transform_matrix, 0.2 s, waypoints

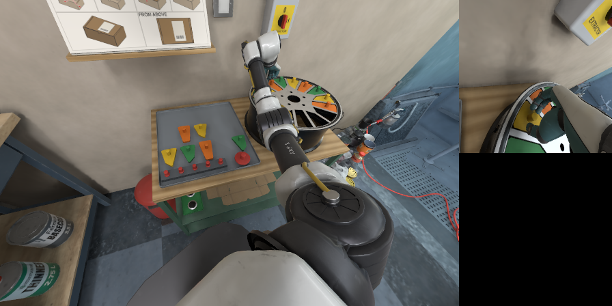R 540 -669 981, 0 0 -100, 36 -93 0, 26, tips 15 26 124, 24 67 125, 6 67 125, -10 40 64, -21 38 58. Base. Head -40 49. Camera 94 -55 1371, 44 -42 -80, -63 -77 5
matrix: 0.931 0.364 0.001 0.540 0.364 -0.931 0.001 -0.669 0.001 -0.001 -1.000 0.981; gripper: 0.026; thumb: 0.015 0.026 0.124; index: 0.024 0.067 0.125; middle: 0.006 0.067 0.125; ring: -0.010 0.040 0.064; little: -0.021 0.038 0.058
base: 0.000 0.000 0.000
head: -0.690 0.851

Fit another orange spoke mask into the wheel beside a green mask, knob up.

matrix: 0.931 0.364 0.001 0.540 0.364 -0.931 0.001 -0.669 0.001 0.000 -1.000 1.011; thumb: 0.015 0.027 0.124; ring: -0.010 0.040 0.066; little: -0.021 0.039 0.059
base: 0.001 -0.001 0.000
head: -0.689 0.851
